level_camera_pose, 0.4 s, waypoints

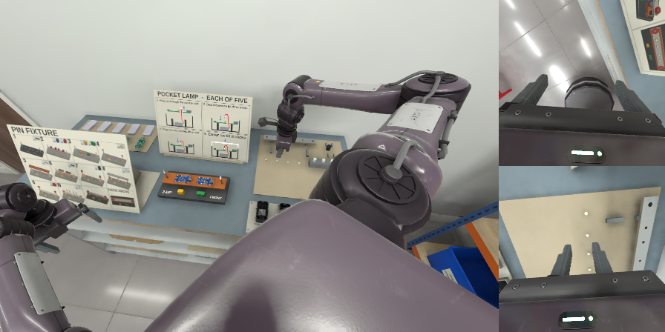R 122 579 532, -5 99 11, 12 -10 99, 33. L -515 575 192, 0 100 0, 65 0 76, 110. Base. Head -49 52. Camera 682, 0 79 62, 100 0 0
R531645383495599511512490599033 L371644298500600500565500576110 B500500500 E500500

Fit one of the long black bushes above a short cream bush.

R564647396490599505512496599033
